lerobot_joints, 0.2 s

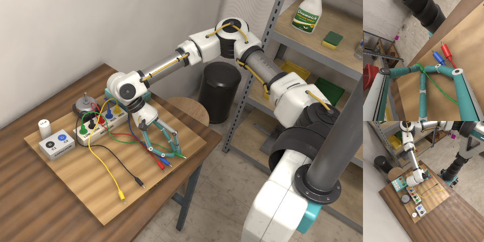R joints 96 32 -110 99 125 -99 52, 392 -160 851, -69 -15 -71, 69 15 -71, 11, tips 0 -16 200, 9 3 198, -9 3 198. Torso joints 318. Camera 64 488 1807, 30 -60 -74, -81 -57 13
{"j1.pos": 95.7, "j2.pos": 31.9, "j3.pos": -109.5, "j4.pos": 98.7, "j5.pos": 124.7, "j6.pos": -99.5, "j7.pos": 51.7, "grip.pos": 6, "thumb_x.pos": 0.0, "thumb_y.pos": -16.4, "thumb_z.pos": 200.1, "index_x.pos": 9.3, "index_y.pos": 3.3, "index_z.pos": 197.7, "middle_x.pos": -9.1, "middle_y.pos": 3.2, "middle_z.pos": 197.7, "t1.pos": 317.9}

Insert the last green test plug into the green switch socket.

{"j1.pos": 95.6, "j2.pos": 32.0, "j3.pos": -109.7, "j4.pos": 98.9, "j5.pos": 124.4, "j6.pos": -99.2, "j7.pos": 51.8, "grip.pos": 10, "thumb_x.pos": 0.0, "thumb_y.pos": -18.9, "thumb_z.pos": 199.6, "index_x.pos": 6.8, "index_y.pos": 5.3, "index_z.pos": 196.7, "middle_x.pos": -6.1, "middle_y.pos": 4.7, "middle_z.pos": 195.7, "t1.pos": 317.6}
